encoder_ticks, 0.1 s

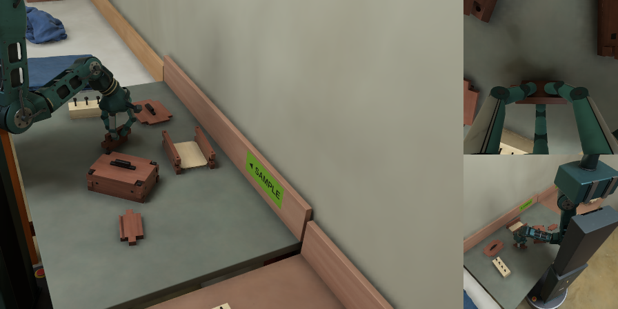R joints -58 -15 118 -21 -68 -146, 252 207 48, -1 0 -100, -90 -44 0, 18, tips 0 -17 151, 14 8 151, -16 9 152. Torso joints 811. Base. Camera 513 -1072 860, 7 82 -56, 100 -4 7
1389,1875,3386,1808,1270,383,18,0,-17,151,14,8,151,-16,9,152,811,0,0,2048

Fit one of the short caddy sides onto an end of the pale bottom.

1389,1875,3393,1809,1263,380,4,0,-15,150,11,6,150,-9,6,149,811,0,0,2048
